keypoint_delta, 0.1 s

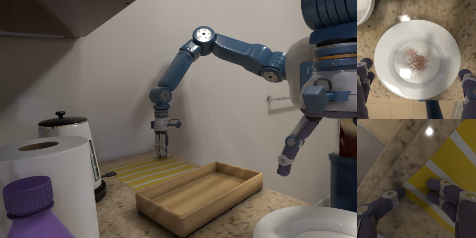R -77 272 958, -1 100 -3, -19 -3 -98, 32, tips 0 -25 145, 12 24 147, -12 24 147. L 204 140 310, 0 100 0, -58 0 81, 126, tips 0 75 145, 12 -74 147, -12 -74 147. Camera 302, -1 14 99, 100 6 0

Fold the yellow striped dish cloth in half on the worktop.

R500502500500499504498499495t500500500i500500500m500500500 L500500500500500500500500500
